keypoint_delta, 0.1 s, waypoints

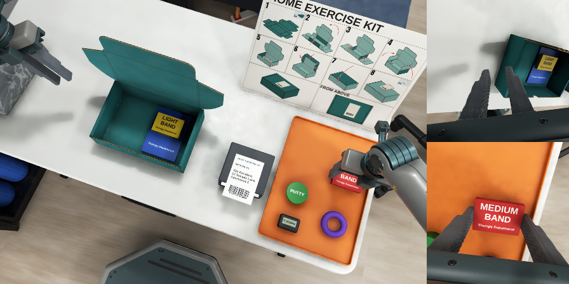R 361 996 174, 0 100 0, 94 0 -33, 79. L -381 866 409, 40 91 -14, 92 -38 13, 26. Base. Camera 1767, 0 96 27, 100 0 0

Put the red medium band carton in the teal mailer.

R500444500512499495485500504 L500499499499502501499501502 B500500501
